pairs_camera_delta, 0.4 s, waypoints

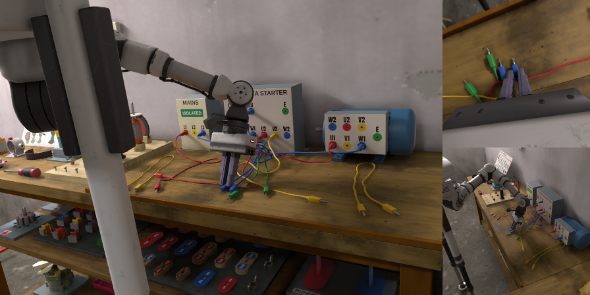R 15 86 920, -16 98 -9, -80 -7 59, 10. Base. Camera 343, -11 -96 -26

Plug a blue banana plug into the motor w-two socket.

position x=+1 y=-51 z=-14 rotation rx=+1.8 ry=+18.7 rz=+5.0 grip=-10 | base forward=+0 left=+0 turn_left=+0.0
